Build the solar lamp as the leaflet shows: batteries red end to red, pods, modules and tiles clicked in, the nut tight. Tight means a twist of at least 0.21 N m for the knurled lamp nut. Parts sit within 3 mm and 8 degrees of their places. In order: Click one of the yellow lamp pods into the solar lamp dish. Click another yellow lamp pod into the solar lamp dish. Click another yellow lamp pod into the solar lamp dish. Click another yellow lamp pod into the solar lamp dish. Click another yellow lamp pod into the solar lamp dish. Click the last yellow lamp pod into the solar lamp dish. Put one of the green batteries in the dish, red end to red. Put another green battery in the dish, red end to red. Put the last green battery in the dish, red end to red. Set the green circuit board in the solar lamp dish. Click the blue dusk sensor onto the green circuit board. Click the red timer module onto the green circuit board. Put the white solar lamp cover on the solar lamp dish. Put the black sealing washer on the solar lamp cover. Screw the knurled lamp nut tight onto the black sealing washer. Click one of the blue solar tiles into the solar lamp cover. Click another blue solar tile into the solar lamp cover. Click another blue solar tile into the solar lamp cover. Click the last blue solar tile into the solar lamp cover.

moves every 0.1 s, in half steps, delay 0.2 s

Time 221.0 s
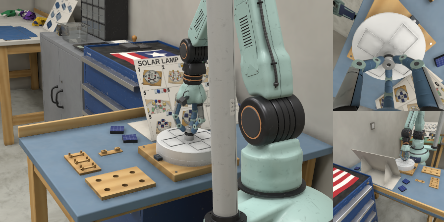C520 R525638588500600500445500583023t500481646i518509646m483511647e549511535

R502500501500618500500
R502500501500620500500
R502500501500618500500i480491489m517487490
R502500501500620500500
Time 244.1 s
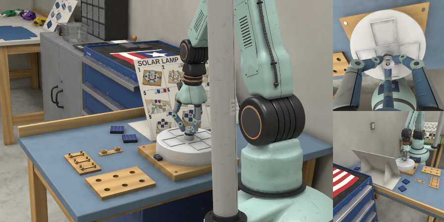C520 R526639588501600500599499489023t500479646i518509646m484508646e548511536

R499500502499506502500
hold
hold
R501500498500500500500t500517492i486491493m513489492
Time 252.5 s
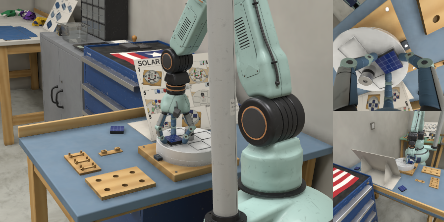C520 R513644581501600501412501547057t500463647i530517646m467518647e542513537

R502480497t500502500i497499500m504498500
R501490498t500508498i491495497m510495497
Rt500513497i487492495m517491495
Rt500509500i497498501m504498500
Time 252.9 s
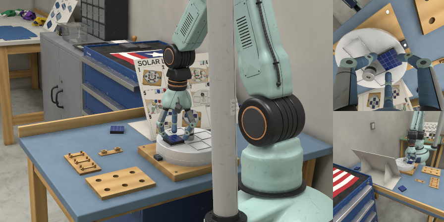C520 R513641580500600500412500547054t500464646i527516646m468518647e544512535

Rt500501502i500500503m501500502
Rt500500502i503502503m499500503
R500504500i499500500m501499500
R500508500t500508498i491495497m509495497
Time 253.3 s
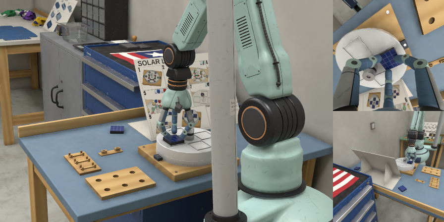C520 R513641580500600500412500547038t500472646i522513646m476514646e545512534

R500510500t500502499i497498499m503499499
R500510500t500506498i492495497m508496497
R500512500t500509496i490494495m511493495
R500514500t500508498i492495497m509494497
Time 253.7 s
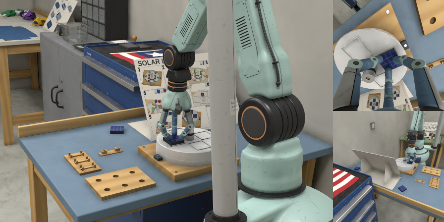C520 R513642580500600500412500547027t500477645i517510645m482511645e544512535

R499516502t500506499i496498499m505497499
R496514502t500493504i511507505m489506505
R495514504t500491505i512507505m488507505
Rt500489506i514508506m486508506
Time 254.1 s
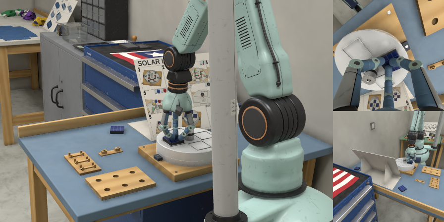C520 R514643580501600500412501547011t500482643i510506642m490506642e544513536

R496516502t500490505i513507505m487508505
Rt500489505i512507505m488508505
R499502502500500500500t500489505i513508505m488508505
Rt500488505m488508505
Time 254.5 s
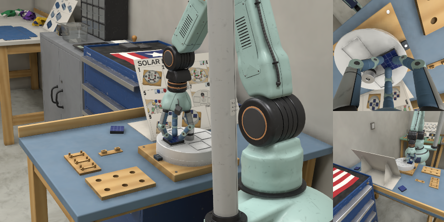C520 R514642580501600500412501547023t500479645i516509644m483509644e544513536

Rt500491503i510506503m491506503
hold
Rt500503499m493504502
Rt500507498i507504502
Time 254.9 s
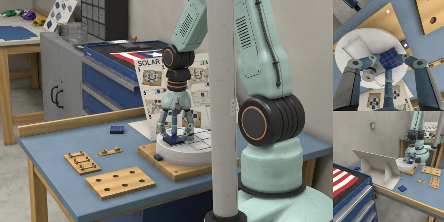C520 R513642580501600500412500547041t500468650i523513647m477514647e544512535

R498506503t500507497m494503502
R497500505499502502500t500504498i506504502
R495486504i505503501m494502501
R491474508498510499500t500493499i507504499m489506500
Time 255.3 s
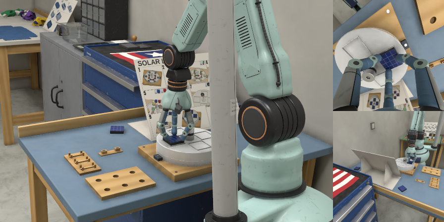C520 R513642580500600500412500547039t500473648i524514647m477514647e544512535

R476472518498530499500t500481500i511506498m487507498
R460480530500550500500i509505498m491506498
R453494538501566498500m495503499
R452504539501574498500t500496500
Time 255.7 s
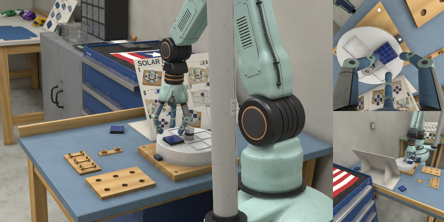C520 R510637584500600499420500560062t500463647i534520647m464520648e544512534

R455510534500576500500
R456514532500576500500
R459516532502576501500
R460516533502576501500
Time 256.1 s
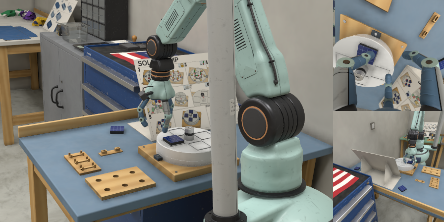C520 R499637591501600499464501593072t500456647i538522646m462522647e539516540

R464514535502578501500
R466516536500576500500
R465516537500576500500
R463518541502576501500
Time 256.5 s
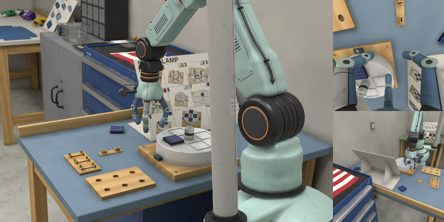C520 R491641599500600499522501598072t500456647i538522646m462522647e533522547

R461520547503578499500
R460522553501572498500
R454524564500556500500
R448528574502540501500
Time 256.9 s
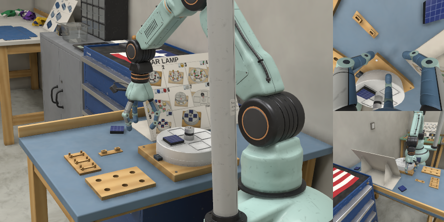C520 R484644607500600499566500575072t500456647i538522646m462522647e527530554

R448530579502520501500
R451530578
R457528575
R461526568
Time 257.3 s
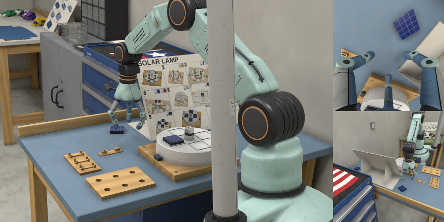C520 R473650622501600499586500550072t500456647i538522646m462522647e519544564

R467522557
R475516548
R484510532
R489508519
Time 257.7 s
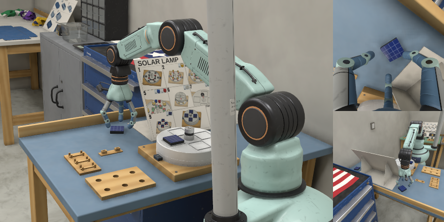C520 R464655638501600499586500550072t500456647i538522646m462522647e514564573

R494504510
hold
hold
R502510501500496500500
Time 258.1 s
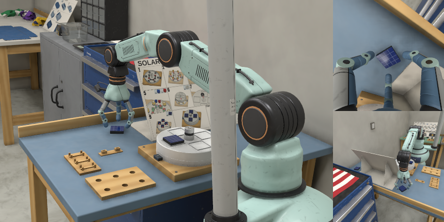C520 R462657642500600499586500551072t500456647i538522646m462522647e512573576

R503518502500492500500
R502522501500492500500
R499520502
R499514502
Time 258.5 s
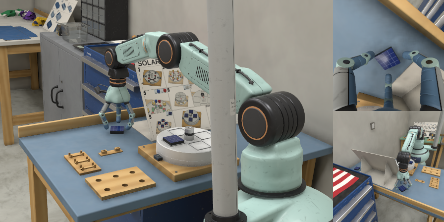C520 R462659643500600499584500554072t500456647i538522646m462522647e512574576

R500510500
hold
hold
Rt500506500i495497500m506497500
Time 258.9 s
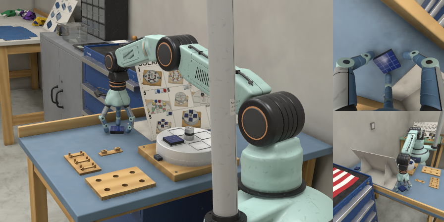C520 R462662643500600500584500555072t500456647i538522646m462522647e512576576

Rt500512500i490494500m511494500
Rt500512500i490494500m511494500
Rt500503499i496498499m504497499
Rt500505498i494496498m507495497
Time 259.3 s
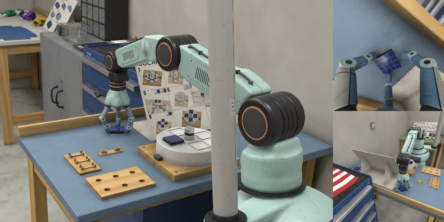C520 R462662643500600500584500555058t500463647i532519647m468519647e512576576

Rt500509497i491495497m512491495
Rt500510497i490494497
R496488495500498500500t500512497i491495497m511491496
R490474490500496500500m511490496
